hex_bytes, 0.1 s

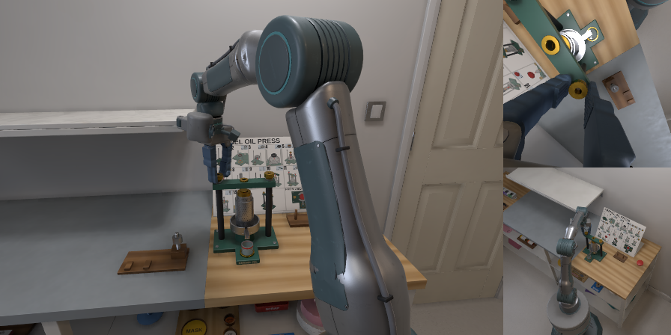R -109 287 695, 0 100 1, -68 1 -74, 28. Base. Camera 515, 0 35 94, 100 1 0

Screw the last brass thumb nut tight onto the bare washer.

7DB80280080480BA9AC99800800800
